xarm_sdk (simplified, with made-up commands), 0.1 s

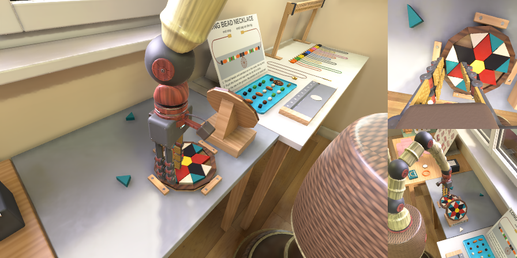R 313 433 802, 0 1 -100, 62 -79 0, 37. Camera 7 527 1202, 69 -33 -64, -39 -92 5
arm.set_servo_cartesian([313.0, 432.5, 802.1, -179.7, -0.1, 38.2])
arm.set_gripper_position(236)

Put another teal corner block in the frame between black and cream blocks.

arm.set_servo_cartesian([315.1, 439.0, 816.6, -180.0, -0.4, 37.8])
arm.set_gripper_position(247)
